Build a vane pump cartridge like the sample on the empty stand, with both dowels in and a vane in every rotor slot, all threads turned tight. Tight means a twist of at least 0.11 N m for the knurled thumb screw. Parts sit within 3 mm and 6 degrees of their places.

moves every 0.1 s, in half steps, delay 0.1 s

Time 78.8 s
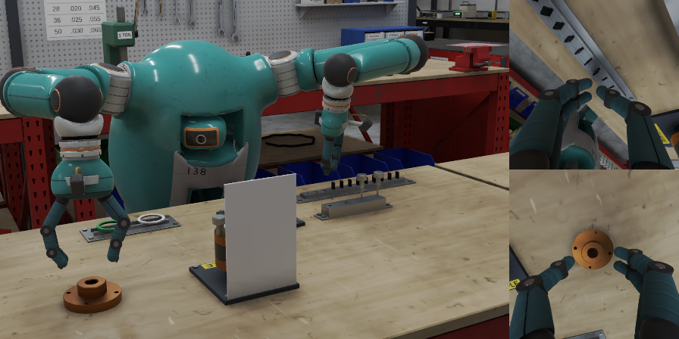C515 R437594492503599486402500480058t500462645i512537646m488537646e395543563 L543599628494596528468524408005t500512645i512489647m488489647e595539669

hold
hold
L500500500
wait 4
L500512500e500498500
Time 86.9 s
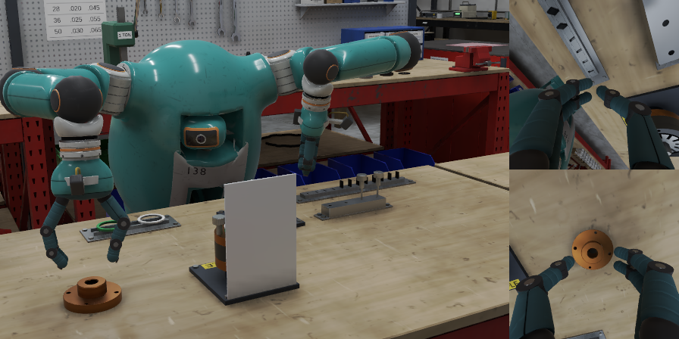C515 R437594492503599486402500480058t500462645i512537646m488537646e395543563 L533595618491596527483525405005t500512645i512489647m488489646e589536657

L582528570498526500500
L566522556500520500500
L545516539500514500500
L525510519500508500500
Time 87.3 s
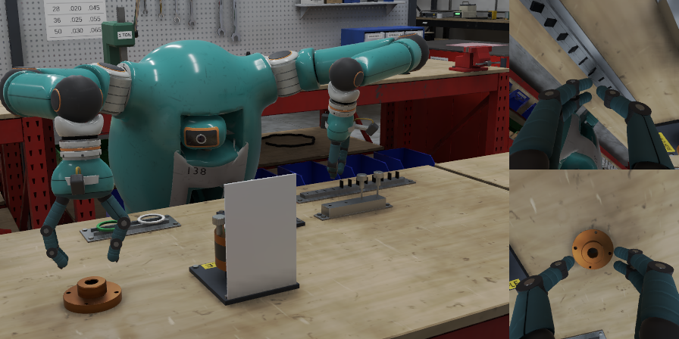C515 R437594492503599486402500480058t500462645i512537646m488537646e395543563 L547600630494596527469524408005t500512645i512489647m488489646e596537673

hold
hold
hold
hold
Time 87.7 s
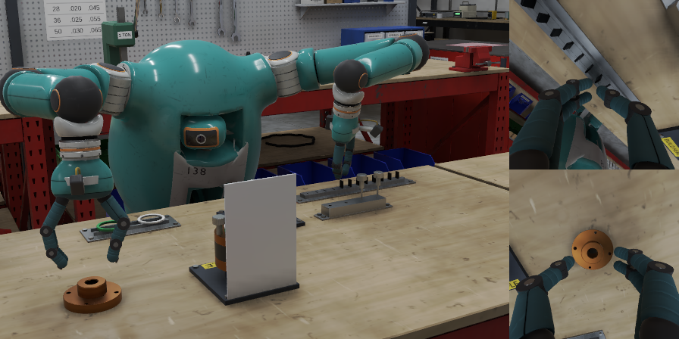C515 R437594492503599486402500480058t500462645i512537646m488537646e395543563 L548600630495596527468524408005t500512645i512489647m488489646e596538675

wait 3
L500512500
L498524500
L498528500
L500522500
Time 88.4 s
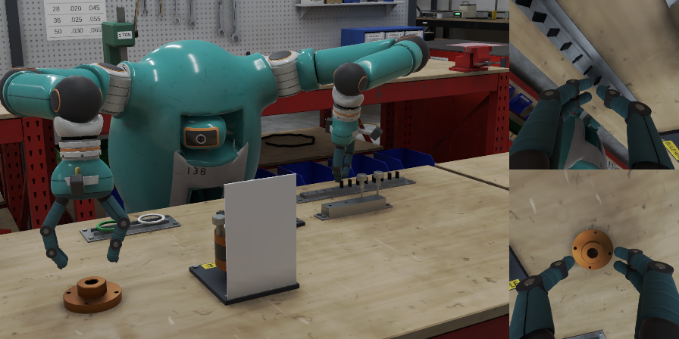C515 R437594492503599486402500480058t500462645i512537646m488537646e395543563 L548603630495596527468524408005t500512645i512489647m488489646e596539674

hold
L500504500
hold
Lt500495500i500505500m500505500
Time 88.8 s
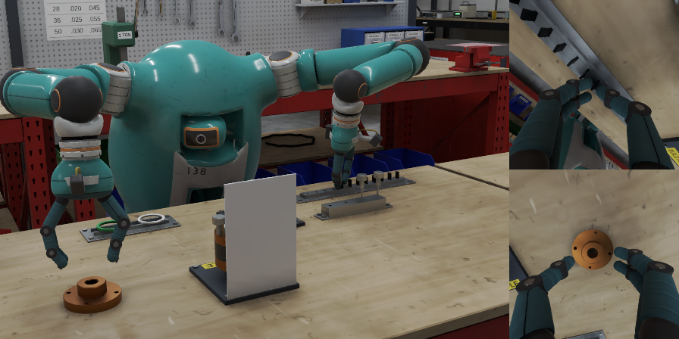C515 R437594492503599486402500480058t500462645i512537646m488537646e395542563 L548605630495596527468524408005t500512645i512489647m488489646e596540674

hold
Lt500495500i500505500m500505500
Lt500498499i500502499m500501499
Lt500494497i500505498m500504498
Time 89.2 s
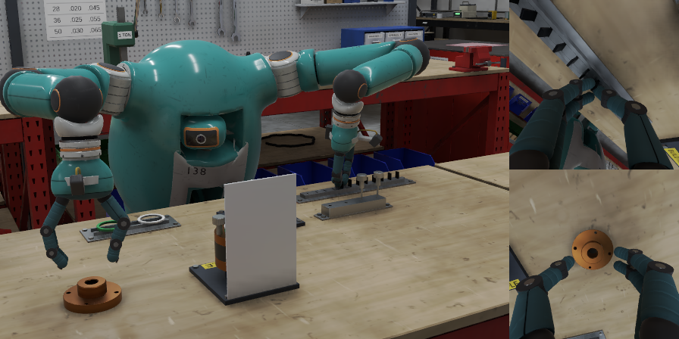C515 R437594492503599486402500480058t500462645i512537646m488537646e395543563 L548606630495596527468524408000t500507645i512493647m488494646e596540674

Lt500490495i500509496m500507497
Lt500489495i500510496m500508497
Li500510495m500507497
hold
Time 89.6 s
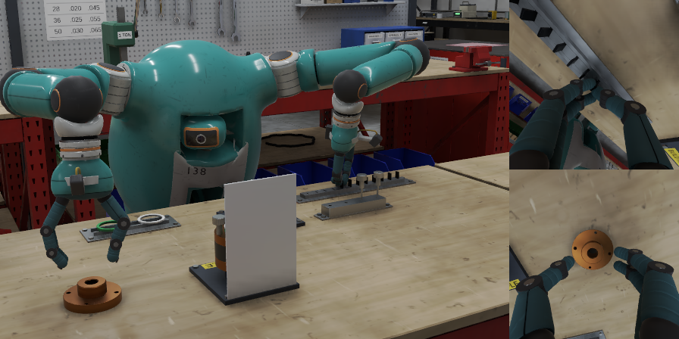C515 R437594492503599486402500480058t500462645i512537646m488537646e395543563 L548606630495596527468524408000t500505644i512494646m488497645e596540674

L500486500
L500466498e496478500
L486444486
L459428467502498500500
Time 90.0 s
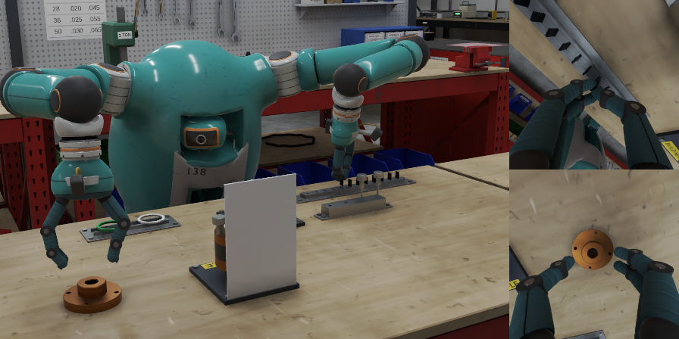C515 R437595492503599486402500480058t500462645i512537646m488537646e395543562 L547599629494596527468524408000t500505644i512495646m488497645e596537673

L434428446
L420442430504498498500
L410456422504496496500e437478390
L406466421504496496500e425480392
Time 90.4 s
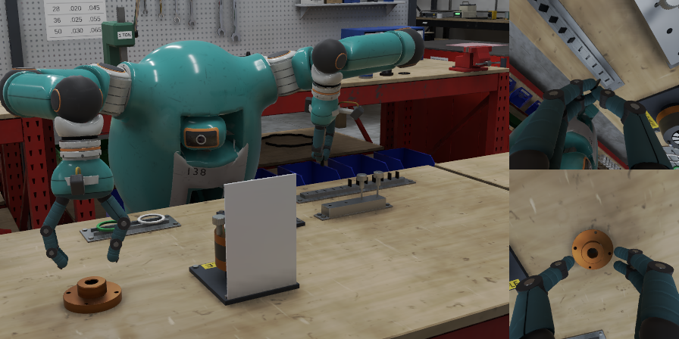C515 R437594492503599486402500480058t500462645i512537646m488537646e395543563 L531586616496596529470527408000t500505644i512495646m488497645e585532652

L406474421e417484400
L404482419502498498500
L404488419502496498500
L404496421502496498500
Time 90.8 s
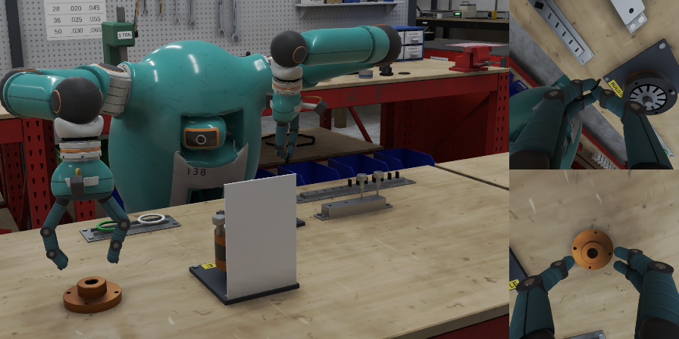C515 R437594492503599486402500480058t500462645i512537646m488537646e395543563 L510581598497595532472530409000t500505644i512495646m488497645e566530632

L418510432502496498500
L447528455
L475530479
L494516492498500500500
